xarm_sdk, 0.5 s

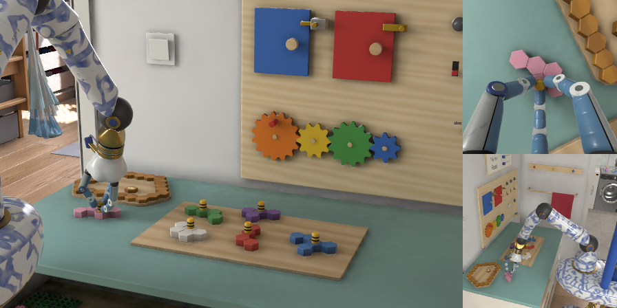R 553 33 38, 21 32 -93, 52 -84 -17, 14, tips 0 -15 147, 13 8 147, -13 7 147. Base. Camera -830 -823 641, 89 34 -29, 36 -93 0
arm.set_servo_cartesian([552.7, 33.0, 37.9, -169.6, -19.7, 28.1])
arm.set_gripper_position(85)
arm.move_thumb(0.0, -15.5, 146.8)
arm.move_index(13.3, 7.8, 147.2)
arm.move_middle(-12.7, 7.2, 147.2)
base.move(0.0, 0.0, 0.0)

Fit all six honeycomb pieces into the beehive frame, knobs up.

arm.set_servo_cartesian([555.6, 33.2, 64.7, -169.6, -19.7, 27.3])
arm.set_gripper_position(139)
arm.move_thumb(0.0, 9.8, 130.6)
arm.move_index(-17.9, -10.6, 121.3)
arm.move_middle(18.8, -11.2, 121.4)
base.move(0.0, 0.1, 0.0)
